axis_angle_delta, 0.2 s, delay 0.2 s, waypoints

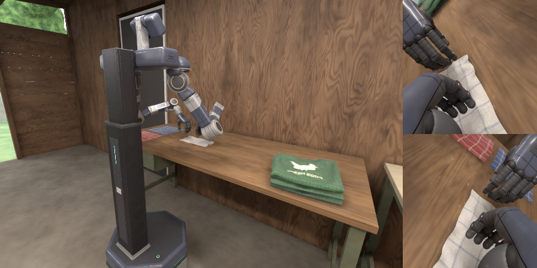R 415 -115 874, 0 0 -100, 0 100 0, 57, tips 15 11 124, 21 83 125, 4 83 125, -13 82 122, -28 85 110. L 416 75 873, 0 0 -100, 1 100 0, 44, tips 15 -17 124, 21 -76 125, 4 -76 125, -12 -77 121, -28 -79 110. Base. Camera -634 -905 1243, 77 58 -26, 61 -79 2

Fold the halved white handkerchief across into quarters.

right position: -1.2 -3.4 1.0; rotation: 0.00 0.01 -1.00 11.0; gripper: 5.0; thumb: 0.0 0.3 0.0; index: 0.0 -0.2 0.0; middle: 0.0 -0.1 0.0; ring: 0.0 -0.1 0.0; little: 0.0 0.0 0.0
left position: 0.7 0.0 -0.2; rotation: 0.00 0.01 1.00 12.8; gripper: 4.5; thumb: 0.0 -0.1 0.0; index: 0.0 0.0 0.0; middle: 0.0 -0.1 0.0; ring: 0.0 0.0 0.0; little: 0.0 0.0 0.0
base: 0.0 0.0 0.0
